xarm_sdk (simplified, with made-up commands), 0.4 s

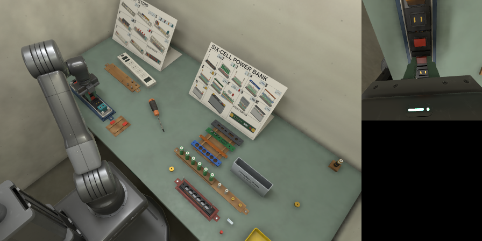R 321 473 870, 0 0 -100, 100 0 0, 23. Base. Camera 31 -435 1944, 39 38 -84, 70 -72 1
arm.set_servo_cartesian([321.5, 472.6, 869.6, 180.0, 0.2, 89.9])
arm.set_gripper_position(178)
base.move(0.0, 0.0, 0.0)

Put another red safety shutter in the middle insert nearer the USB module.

arm.set_servo_cartesian([321.4, 472.3, 869.8, 180.0, 0.2, 89.9])
arm.set_gripper_position(293)
base.move(0.0, 0.2, 0.0)
